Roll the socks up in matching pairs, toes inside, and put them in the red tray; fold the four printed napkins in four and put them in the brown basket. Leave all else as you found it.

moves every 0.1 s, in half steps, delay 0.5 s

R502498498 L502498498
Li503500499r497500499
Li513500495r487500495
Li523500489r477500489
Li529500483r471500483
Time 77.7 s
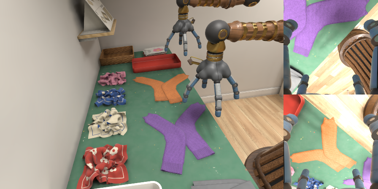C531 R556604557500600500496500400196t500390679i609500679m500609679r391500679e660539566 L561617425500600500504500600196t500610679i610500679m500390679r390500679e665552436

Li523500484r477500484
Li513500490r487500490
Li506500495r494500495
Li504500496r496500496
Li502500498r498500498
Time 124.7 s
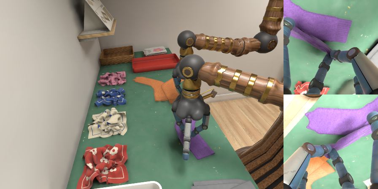C531 R543634465500600500401500486000t500489677i616500677m501506680r384500677e643582484 L532634390500600499595500469000t500512677i615500677m501495680r384500677e621571338

hold
hold
hold
hold
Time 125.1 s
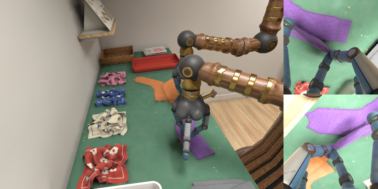C531 R542634465500600500401500486000t500489677i616500677m501506680r384500677e643582484 L531634390500600499595500469000t500512677i615500677m501495680r384500677e621571338

hold
R512508499500502500500 L512506499500506500500e504500492
R522514499500504500500e529500444 L522514497500512500500
R526516496500506502500e534498432 L526518494500512500500
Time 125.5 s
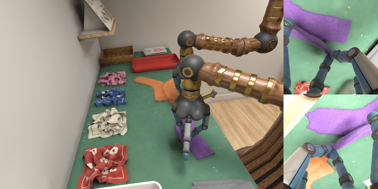C531 R543634465500600500401500486000t500489677i616500677m501506680r384500677e643582484 L532634390500600500595500469000t500512677i615500677m498495680r384500677e621571338

R526516494500506502500e529494444 L526518496502512500500
R526518494502504500500e525494456 L524518499500514500500
R526518498502506500500e522494463 L522516497500514500500
R524518501500506500500e522494467 L524516497500514500500
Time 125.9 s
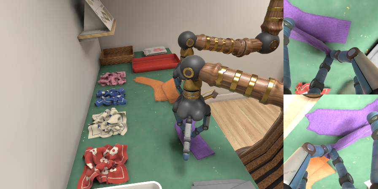C531 R544636465500600500401500488000t500489677i616500677m501506680r384500677e647582477 L533635390500600499594500465000t500512677i615500677m498495680r384500677e623572337

R524518499500506500500 L524516499500514500500
R522518497 L522518499500512500500
R518518497502504500500 L518518499498508498500
R516518499502506500500 L516518499498508498500
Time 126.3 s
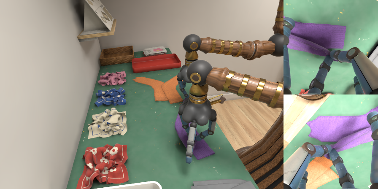C531 R550639463500600500400500492000t500489677i616500677m501506680r384500677e654581465 L538640389500600500589500455000t500512677i615500677m498495680r384500677e629573336

R516518501 L514518497500510500500
R516518499500504500500 L514518497500508500500
R514516499500506500500 L516516499500508500500
R516516499 L516516501500510500500
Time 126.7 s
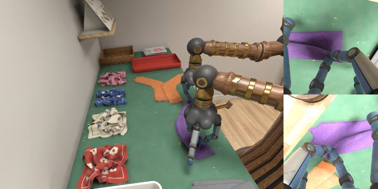C531 R554644463500600500400500496000t500489677i616500677m501506680r384500677e658579459 L543644388500600500585500448000t500512677i615500677m498495680r384500677e633575336

R516518499500504500500 L516516499500510500500
R514518499500504500500 L516518499500508500500
R514516499500504500500 L514516499500508500500
R510510499 L510510499
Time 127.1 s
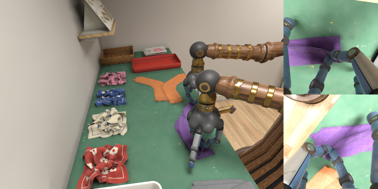C531 R557648463500600500400500500000t500489677i616500677m501506680r384500677e661578456 L546648388500600500581500442000t500512677i615500677m498495680r384500677e636575336

hold
hold
L502498502
hold
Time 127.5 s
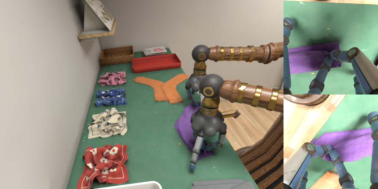C531 R560652462500600500400500503000t500489677i616500677m501506680r384500677e663577453 L548652387500600500577500436000t500512677i615500677m497495680r384500677e638575335

hold
hold
hold
hold
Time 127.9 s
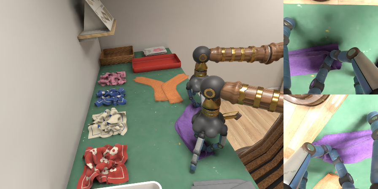C531 R560652462500600500400500503000t500489677i616500677m501506680r384500677e664577453 L549653387500600500577500436000t500511677i615500677m497495680r384500677e638575334

hold
R502498500t500523483i502500499m499463468r498500499 Lt500479485i503500499m503539468r497500498
Rt500508493i514500492m499484485r486500492 L502496502t500493493i514500493m503516485r486500492
R502496502t500491500i522500487m499511497r478500487 Lt500510500i523500486m503486499r480500489
R502496502t500484502i522500486m499521500r478500486 L502496500t500516503i522500486m503478500r478500487
R502496502t500481504i516500489m499523501r484500489 L502496500t500518505i516500489m503476500r484500488
R502496500t500490502i510500492m500516503r490500492 L502494502t500509503i510500492m501485501r492500494
Ri506500495m500505501r494500495 Lt500502500i505500495m500495500r495500496
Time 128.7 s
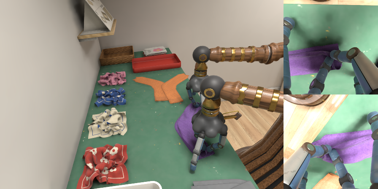C531 R560652462500600500400500503000t500489677i619500675m501507679r381500675e664577453 L549652387500600500577500436000t500512676i619500675m497495680r380500675e638575334

R502496502t500501500 L502496500t500499500r495500496
Rr498500498 L502496500i503500497r496500496
R500494502 L502494502i503500497r498500498
R500482500 L502482502i503500497r498500498
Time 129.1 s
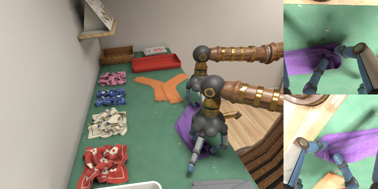C531 R560652462500600500400500503036t500472679i644500660m500527678r356500660e664577453 L549652387500600500577500436036t500528679i644500659m500473678r359500662e638575334

R502470500r498500498e498498494 L502468500r496500496
R502464502 L502462500i503500497
R502462502 L502462500i503500498
R502462502 L502464500
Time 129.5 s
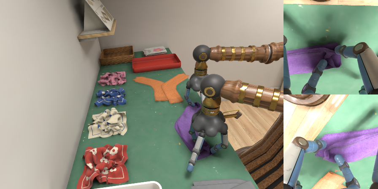C531 R560651462500600500400500503036t500472679i646500658m500528679r355500659e664577453 L549651387500600500577500436036t500528679i641500662m500473678r357500660e638575334

R502464502 L502464502i505500496r497500497
R502464502 L500464502i506500495
R500466502 L502466502r496500496
R502480500 L502478502
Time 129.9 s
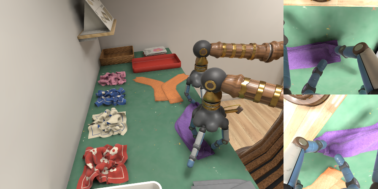C531 R560643462500600500400500503036t500472679i646500658m500528679r356500660e664577452 L549643387500600500577500436036t500528679i639500664m500473678r357500660e638575333

hold
hold
hold
R500504502500486502500t500497500m500503500 L503486488500496500500
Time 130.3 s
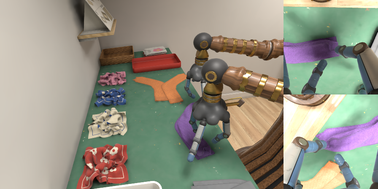C531 R560636462500600500400500503036t500472679i646500658m500528679r356500660e663577453 L549636387500600500577500436036t500528679i645500659m500473678r357500660e637574332

R500508504498472502500t500496500m500504500 L506474474500490500500
R500510504498468502500e501504512 L506468470500488500500
R500510504498466504500 L506470470500488500500
R500510504498466504500 L506470470500488500500
R500508504500468502500 L506470470498490500500
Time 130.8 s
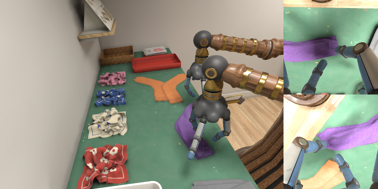C531 R560635462500600500400500502036t500472679i646500658m500528679r356500660e663577453 L549635387500600500577500436036t500528679i646500657m500473678r357500660e637574332

R500510504500468502500 L504470472498490500500
R500510502498466502500 L504470470500488498500
R500510504498466502500 L506470470500488498500
R500510504498468502500 L506470470500488500500
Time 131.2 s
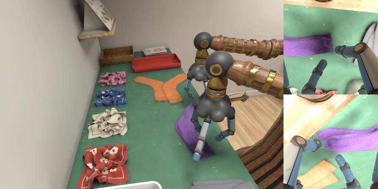C531 R560638462498600499403498476043t500469679i646500658m500531679r356500660e665578456 L550628380500600500583500444036t500528679i646500657m500473678r357500660e640574330

R500510504498468502500 L506470472498488500500
R500510502498466504500 L506470472498488500500e499496486
R500510504498466504500 L504470470500488500500e494488470
R500510504500470502500 L506470466500488498500e491480454
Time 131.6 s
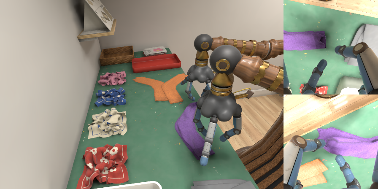C531 R559640463497600498412496452043t500469679i646500658m500531679r356500660e665579460 L550622373500600500587500451036t500528679i646500657m500473678r357500660e642574328

R500510502500482502500 L507474455500486500500e494472438
R502512500 L509480443500484500500e500464426
R502514500 L508480437500482500500e501458422
R502514502 L510480437500482500500e503454422
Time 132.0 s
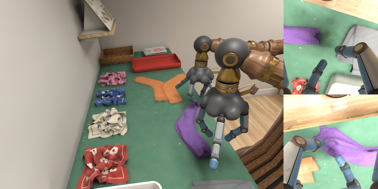C531 R559642463496600495428494431043t500469679i646500658m500531679r356500660e666579462 L551615366499600500591501459036t500528679i646500657m500473678r357500660e643573325

R502514502 L510480437502482498500e505450422
R502514502 L510480439502484498500e506446424
R502514502 L508480439500482500500e508442425
R502514502 L508480439500482500500e508438427
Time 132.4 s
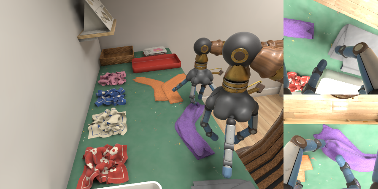C531 R558645463495600495436493423043t500469679i646500658m500531679r356500660e666579463 L552610355500600500595500470036t500528679i646500657m500473678r357500660e643566310

R502514502 L508480437500482500500e510434429
R502512502 L509480441500484500500e513450449
R502506502 L506488466502490500500e511478477
L504496492
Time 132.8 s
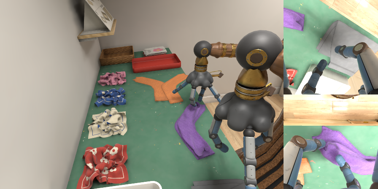C531 R558649463495600495436493424043t500469679i646500658m500531679r356500660e666579463 L554606341500600500599500483036t500528679i646500657m500473678r357500660e645554293

R500500504
hold
hold
hold
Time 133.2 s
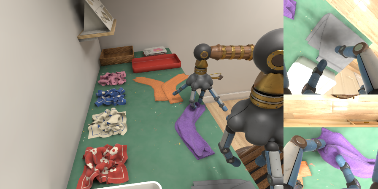C531 R559652463495600495436493424043t500469679i646500658m500531679r356500660e666579463 L555602328500600499600500496036t500528679i646500657m500473678r357500660e648544282

R502502500
R502506500
R502508502
R502508504
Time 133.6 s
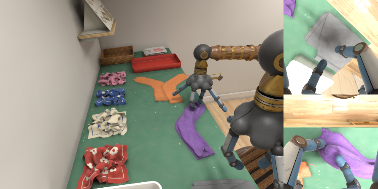C531 R558652463495600495436493424043t500469679i646500658m500531679r356500660e666580463 L555602328500600500600500497036t500528679i646500657m500473678r357500660e648544282

R502508502
R502508502
hold
hold
